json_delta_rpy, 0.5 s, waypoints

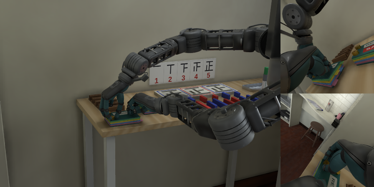R 669 -80 41, 1 1 -100, 90 44 2, 15, tips 15 32 124, 24 61 125, 7 62 125, -10 40 66. L 594 -129 37, 58 -35 -74, -63 38 -67, 0, tips 15 -49 122, 25 -50 126, 7 -51 127, -10 -41 62. Base. Camera 578 1203 541, -1 -95 -30, -100 1 2

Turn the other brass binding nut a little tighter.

{"right": {"position": {"x": -1.7, "y": 0.6, "z": -2.1}, "rotation": {"roll": -0.3, "pitch": 0.6, "yaw": -25.4}, "grip": 0.00, "thumb": {"thumb_x": 1.4, "thumb_y": 16.1, "thumb_z": -5.8}, "index": {"index_x": -1.5, "index_y": -7.2, "index_z": -2.9}, "middle": {"middle_x": -1.1, "middle_y": -9.1, "middle_z": -4.5}, "ring": {"ring_x": 0.0, "ring_y": 0.1, "ring_z": -5.2}}, "left": {"position": {"x": -0.9, "y": 1.3, "z": -5.8}, "rotation": {"roll": 0.3, "pitch": 0.5, "yaw": 0.1}, "thumb": {"thumb_x": 0.1, "thumb_y": -0.3, "thumb_z": 0.0}, "index": {"index_x": -2.7, "index_y": 6.8, "index_z": -2.3}, "middle": {"middle_x": -0.3, "middle_y": 6.1, "middle_z": -2.6}, "ring": {"ring_x": 0.0, "ring_y": 0.0, "ring_z": 0.1}}, "base": {"forward": 0.1, "left": -0.1, "turn_left": 0.0}}
